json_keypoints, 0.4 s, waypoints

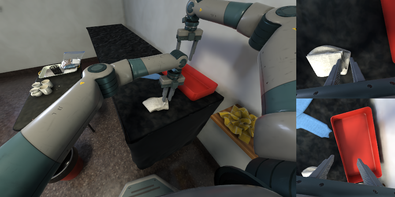R 727 -411 202, 0 0 -100, -19 -98 0, 80. L 554 -250 38, 0 8 -100, 5 -100 -8, 30. Base. Head -14 46. Camera 134 -23 522, 67 -17 -72, -25 -97 0
{"right": {"points": [727.3, -411.1, 322.0, 737.0, -362.2, 201.8, 717.8, -460.8, 202.1]}, "left": {"points": [553.6, -259.0, 157.4, 554.8, -274.6, 35.9, 552.4, -225.2, 39.6]}, "base": [0.0, 0.0, 0.000], "head": [-0.251, 0.798]}

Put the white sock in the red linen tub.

{"right": {"points": [727.1, -411.3, 322.3, 736.8, -362.3, 202.2, 717.6, -460.9, 202.5]}, "left": {"points": [554.5, -270.7, 163.4, 555.8, -296.2, 43.2, 553.3, -243.6, 43.6]}, "base": [0.0, 0.1, 0.000]}
